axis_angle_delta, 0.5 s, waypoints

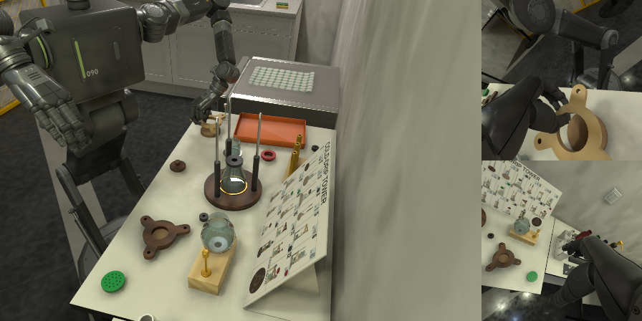R 397 -268 409, 0 0 -100, 97 26 0, 96, tips 15 -12 123, 21 106 124, 4 106 125, -13 107 122, -28 104 102. L 126 335 68, 0 0 -100, 35 94 0, 11, tips 16 -37 124, 23 -64 125, 4 -62 122, -10 -40 66, -21 -39 60. Base. Camera 1048 -465 803, -52 60 -61, 73 68 4

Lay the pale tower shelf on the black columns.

right position: 0.0 0.0 0.0; rotation: 0.99 0.14 0.03 0.1
left position: 8.6 -4.8 15.8; rotation: 0.01 0.03 1.00 17.3; gripper: 0.0; thumb: 0.0 -1.3 -0.4; index: -0.1 0.6 -0.2; middle: 0.0 0.5 -0.2; ring: 0.0 0.0 0.1; little: 0.0 0.0 0.1
base: 0.0 0.0 0.0
